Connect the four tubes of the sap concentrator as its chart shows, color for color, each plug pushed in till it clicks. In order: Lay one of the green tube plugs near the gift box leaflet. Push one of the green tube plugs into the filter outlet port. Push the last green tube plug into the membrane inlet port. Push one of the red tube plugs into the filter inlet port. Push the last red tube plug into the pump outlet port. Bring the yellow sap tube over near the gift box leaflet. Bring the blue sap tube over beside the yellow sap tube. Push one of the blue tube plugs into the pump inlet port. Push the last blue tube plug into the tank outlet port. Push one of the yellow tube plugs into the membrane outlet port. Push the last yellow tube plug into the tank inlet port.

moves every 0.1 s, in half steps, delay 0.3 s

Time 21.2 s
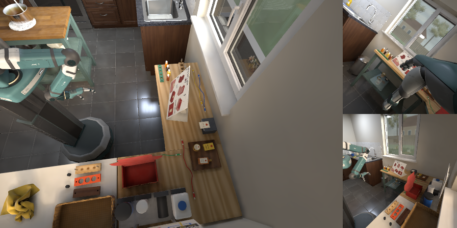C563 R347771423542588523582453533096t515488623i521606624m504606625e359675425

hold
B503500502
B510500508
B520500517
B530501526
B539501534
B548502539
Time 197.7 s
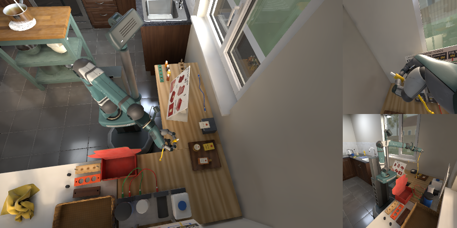C563 R512681303588547501501500400002t519534606i519557607m507545563e396656388

hold
hold
hold
hold
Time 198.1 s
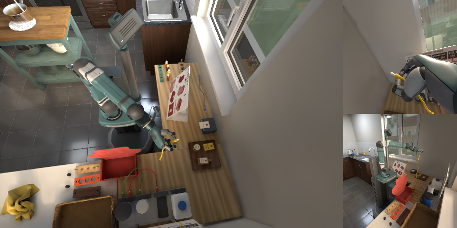C563 R512681303588547501501500400002t519534606i519557607m507545563e396656388

hold
hold
hold
hold
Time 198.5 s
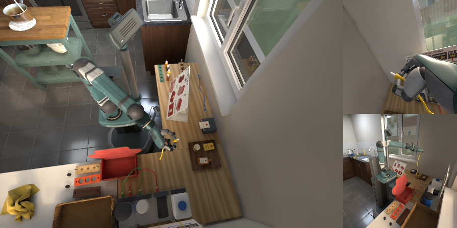C563 R512681303588547501501500400002t519534606i519557607m507545563e396656388

hold
hold
R517504490
R536506477499500498500
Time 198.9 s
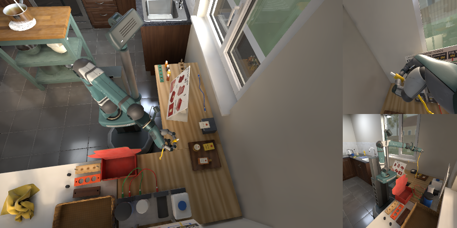C563 R512681303588547501501500400002t519534606i519557607m507545563e396656388

R551510468500500496500
R560512463500500496500
R567514460500498496500
R572514456500498496500
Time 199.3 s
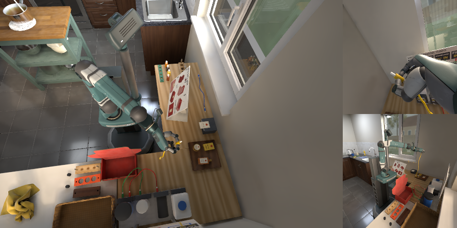C563 R519682299589546501501500400002t519534606i519557607m507545563e402656383

R573514453499500494500
R573514453499500494500
R573516453499500494500
R573516453
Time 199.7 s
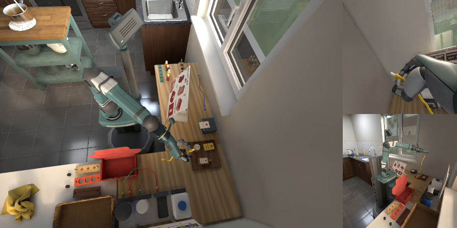C563 R535685290590543502502500400002t519534606i519557607m507545563e416658372

R569518455500500496500
R566522456499500494500
R555528461
R544534466
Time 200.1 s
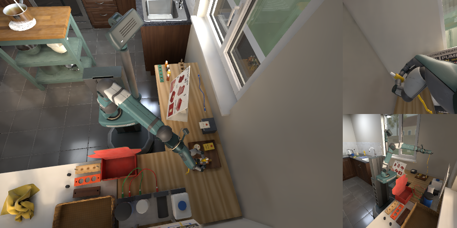C563 R551688280591540503503500400002t519534606i519557607m507545563e431664361

R532538474
R523542478501500497500
R518544481
R512546483499502498500
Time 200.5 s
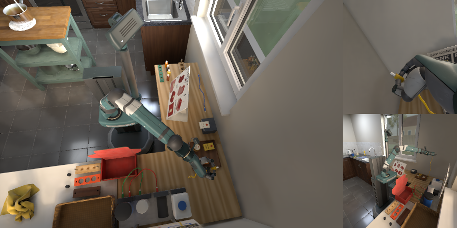C563 R561696273592539503503500400002t519534606i519557607m507545563e441671354

R510550484
R509552487t500510495
R508550490
R505550497
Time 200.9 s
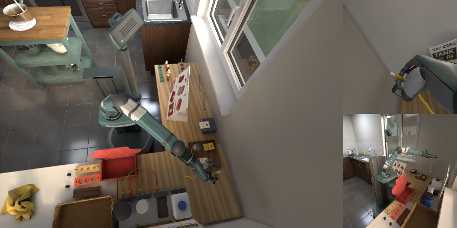C563 R565706269593538502503500400002t519534606i519557607m507545563e445675350

R501546517499498503500
R495542537500496504500
R487538557500494504500
R483540567501492506500
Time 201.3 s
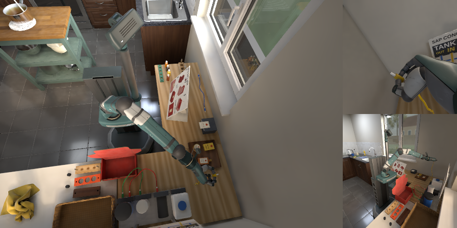C563 R566717269592538503503500400002t518534606i519557607m507545563e448678349

R482540575499490507500
R482540576499490507500
R484542576499490507500
R484546576501490506500
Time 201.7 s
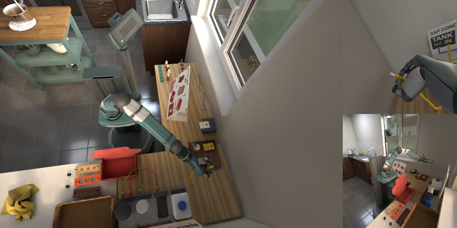C563 R563726283591542508509499400002t518534606i519557607m507545563e445673354

R483548574499490507500
R485548573500488509500
R484550571500490509500
R484554569500488509500
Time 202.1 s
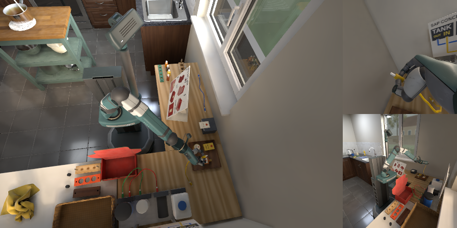C563 R559736299588546514516499401002t518534606i519557607m507545563e442669359

R485556567497488508500
R485556567497488508500
R484558565498488510500
R483560563498488510500
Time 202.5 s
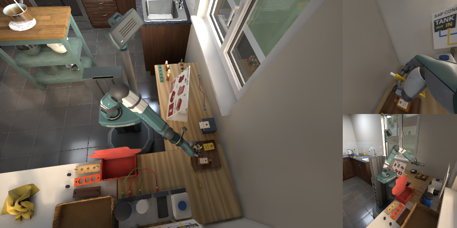C563 R555747314583552520524499403002t518534606i519557607m507545563e442668363

R484562560498488510500
R486562561498488510500
R486564560498488510500
R485566558497488508500
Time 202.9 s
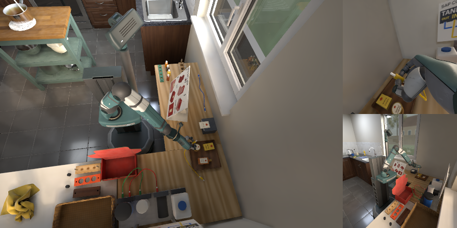C563 R551761327578558526532499405002t518534606i519557607m507545563e444669365

R484566556495488509500
R486568555496486511500
R487568552496486511500
R487570552497488508500
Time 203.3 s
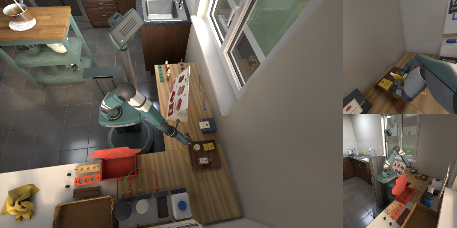C563 R547775340571563531541499409002t518534606i519557607m507545563e449672366

R486570551495486509500
R486572551495486509500
R485572549495486509500
R486574546496486511500
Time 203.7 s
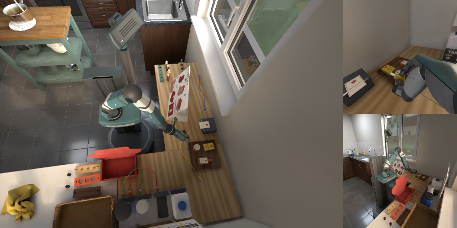C563 R544791351563569535550499413002t518534606i519557607m507545563e457678367

R489572543495486509500
R491570537495488509500
R492562530494490507500
R494552525496490506500
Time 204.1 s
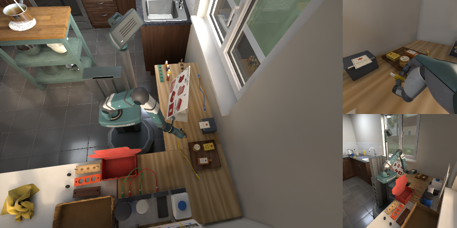C563 R540807361554575539558500419002t518534606i519557607m507545563e466686368

R496540520497492503500
R498530514497496503500
R499516507499498503500
hold
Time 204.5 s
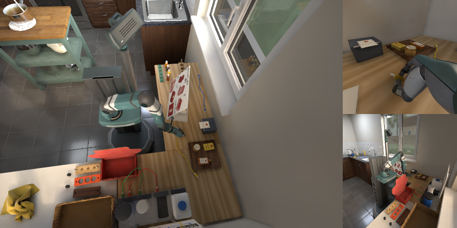C563 R539819366548578540564500423002t518534606i519557607m507545563e472694370

R498500501500500500500
hold
hold
hold
Rt501508496i501492496
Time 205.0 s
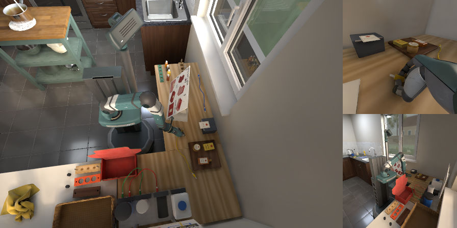C563 R539821367547579540565500424002t517534606i519557607m507545563e473696370

Rt500503499i500497499
Rt500499500i500501500
Rt500497500i500503500
Rt500495500i500504499
Rt500488501i499511499m500499505
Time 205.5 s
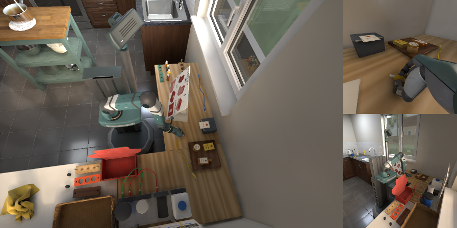C563 R539821367547579540565500424003t517534606i518559608m507545563e473696370

Rm500500506
Rt500496500i499506500m500500506
Rm499500506
Rt500502499
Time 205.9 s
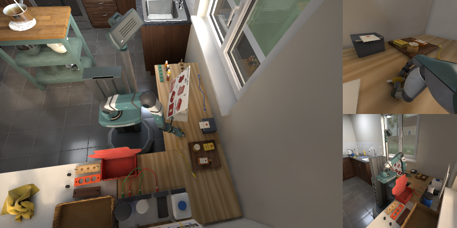C563 R539821367547579540565500424018t517523607i517568607m507544567e473696370

R499496498m500499504
R496476495t500501500
R492452493500502500500t499495500i499506500
R488424488498502501500t498487508i498516512
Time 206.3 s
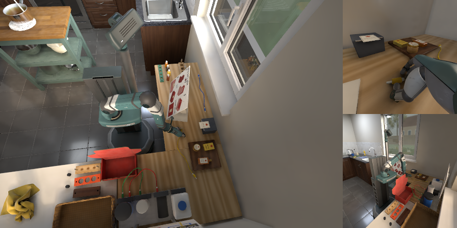C563 R539820367547579540565500424018t517524606i517570607m506544573e473695370

R484406483497500503500t499482516i498522518
R479396483494498507500t500479516
R475390483492496510500t501485509i501510505
R475388483492496512500t500493503
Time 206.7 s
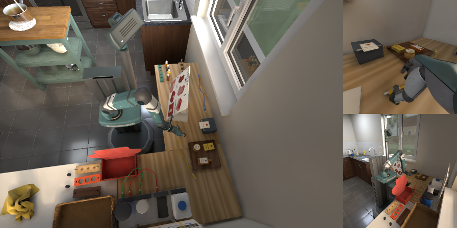C563 R536806364547580538564499423037t516512615i515586620m507543574e463683370

R475390483492496512500t499497500
R475390483492494512500t499499500i500501500
R475390483492494512500
R476388482492494512500
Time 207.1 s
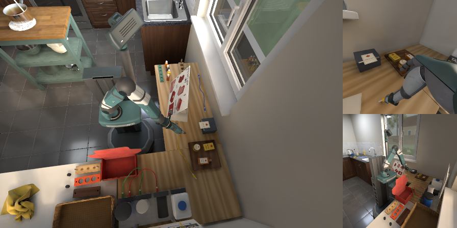C563 R530782360539585535566500425057t516498624i516596625m507543574e441666374

R476390482492494512500
R477402484494496511500
R481416487495496509500
R486436489495496509500
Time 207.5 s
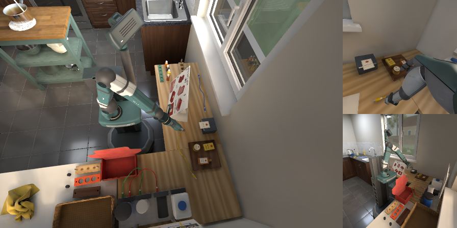C563 R524758356530590531569502428058t515497624i515597625m507543574e420658378

R490454492
R496476495
hold
R500500500
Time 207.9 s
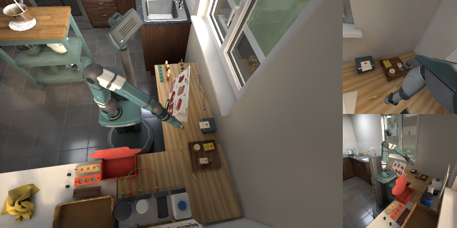C563 R521744354524593529571504429058t515497624i515597625m507543574e410656381

hold
hold
B496500500
B489500499
B480500498
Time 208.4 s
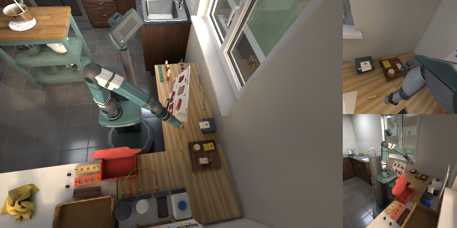C563 R520743354524593529571504429058t515497624i515597625m507543574e409656381

B471500498
B464500498
B457500497
B451500496
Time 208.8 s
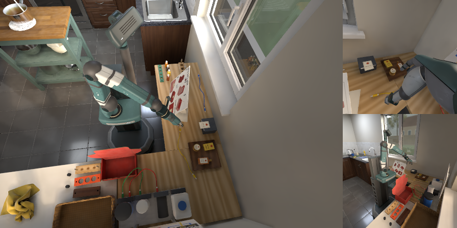C563 R519743361524593529570504429058t515497624i515597625m507543574e408656389

B445500495
B440500495
B435500495
B433500495
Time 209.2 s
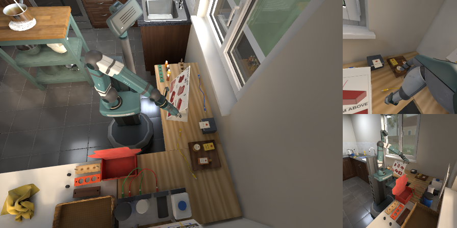C563 R516743381524593529570504428058t515497624i515597625m507543574e406656409

B431500495
B429501495
B429501494
B430500496
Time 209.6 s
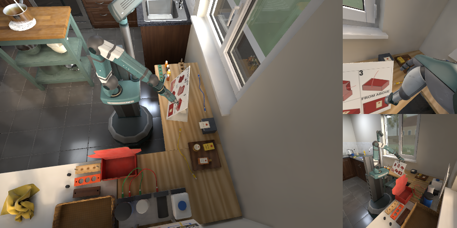C563 R513743408525593528569504427058t515497624i515597625m507543574e402656438

B432500497
B435500496
B438500495
B443500496
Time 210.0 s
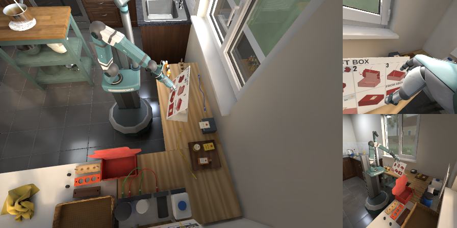C563 R509743437525593528568504426058t515497624i515597625m507543574e399656468

B448500496
B454500496
B461500496
B469500497
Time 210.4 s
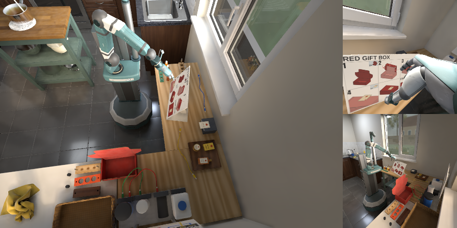C563 R506743460525593527567504426058t515497624i515597625m507543574e397656493

B477500499
B485500499
hold
hold
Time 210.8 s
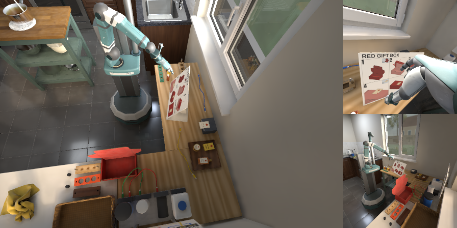C563 R505743473526593527566504425058t515497624i515597625m507543574e396656507

hold
hold
hold
hold
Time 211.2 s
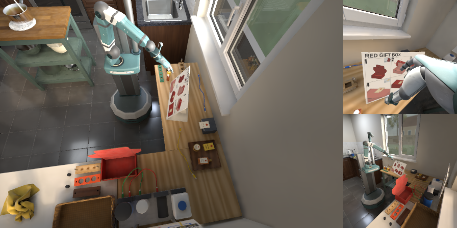C563 R505743474526593527566504425058t515497624i515597625m507543574e395656509

hold
R505506522498492501500t500506500i500494500
R511512546495482503500
R516518568492474502500t500502500i500498500
